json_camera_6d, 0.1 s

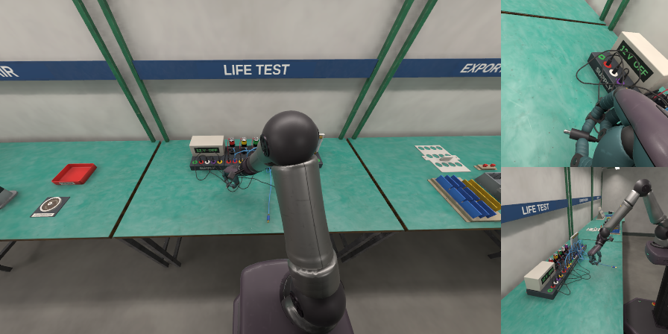R -103 88 815, -18 78 61, -71 -53 47, 2, tips 19 34 107, 19 56 108, 7 45 62, -10 43 56, -22 42 51. Base. Camera 783, 0 -67 -74
{"arm": {"position": [-0.103, 0.088, 0.815], "rotation": [-0.682, 0.345, -0.645, -0.709, -0.529, 0.466], "gripper": 0.002, "thumb": [0.019, 0.034, 0.107], "index": [0.019, 0.056, 0.108], "middle": [0.007, 0.045, 0.062], "ring": [-0.010, 0.043, 0.056], "little": [-0.022, 0.042, 0.051]}, "base": [0.000, 0.000, 0.000]}

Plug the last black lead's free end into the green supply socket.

{"arm": {"position": [-0.150, 0.067, 0.832], "rotation": [-0.585, 0.520, -0.622, -0.807, -0.453, 0.380], "gripper": 0.000, "thumb": [0.019, 0.042, 0.102], "index": [0.021, 0.045, 0.101], "middle": [0.007, 0.044, 0.063], "ring": [-0.010, 0.044, 0.055], "little": [-0.021, 0.042, 0.051]}, "base": [0.000, 0.000, 0.000]}
